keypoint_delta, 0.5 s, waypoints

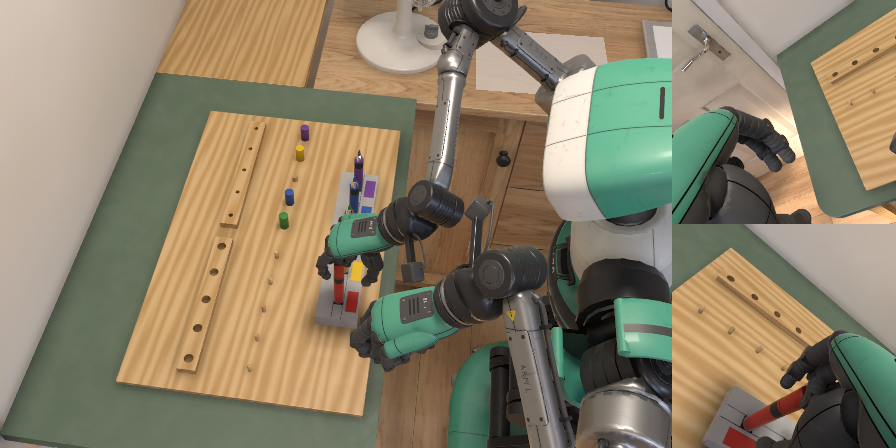R 15 994 644, -8 100 1, -99 -8 15, 31, tips 15 15 124, 15 78 126, 7 44 73, -10 41 65, -22 40 58. L 75 841 443, 1 100 1, 100 -1 -1, 42, tips 15 -18 124, 23 -75 125, 6 -75 125, -10 -40 66, -21 -39 59. Base. Camera 1121, 0 80 60, 100 0 0

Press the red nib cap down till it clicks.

R501520503497499501506500499t500500500i500500500m500500502r500499501l500499501 L500500500t500501500i500500500m500500500r500500500l500500500 B500500500
